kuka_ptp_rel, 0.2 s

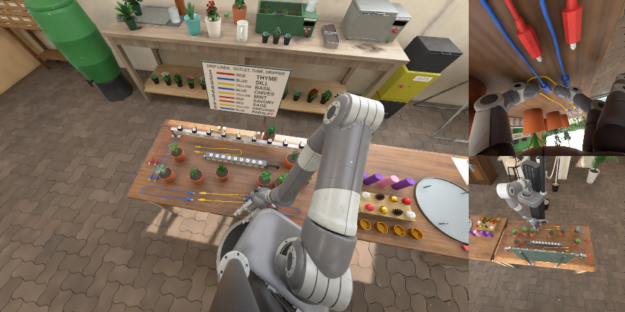R joints -18 59 9 143 120 37 58, 220 253 13, -20 48 -85, -98 -6 19, 24, tips 0 -25 158, 30 125 157, 0 22 160, -30 124 157. Torso joints 816. Base. Head 35 61. Camera -6 195 927, 40 28 -87, 57 -82 0

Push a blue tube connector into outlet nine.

PTP_REL {A1 -0.18, A2 0.29, A3 -0.08, A4 -0.12, A5 0.18, A6 0.20, A7 -0.23}
GRIP(24.0)
